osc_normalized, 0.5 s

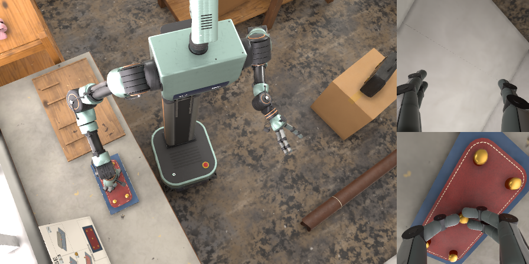R 251 -457 887, 1 -1 -100, 71 -70 2, 7, tips 0 -14 130, 12 7 130, -12 14 131. L 385 370 1171, 90 36 -23, -43 78 -45, 126, tips 0 75 145, 12 -74 147, -12 -74 147. Base. Camera 694 -281 2539, -33 17 -93, 31 95 7

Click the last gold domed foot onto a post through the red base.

[-0.006, 0.005, -0.046, 0.000, 0.000, 0.000, 1.00, 0.000, 0.000, 0.000, 0.000, 0.000, 0.000, 0.000, 0.000, -0.007, -0.003, 0.003, 0.000, 0.000, 0.000, 0.000, -1.00, 0.000, 0.000, 0.000, 0.000, 0.000, 0.000, 0.000, 0.000, 0.000, 0.000, 0.000, 0.000]
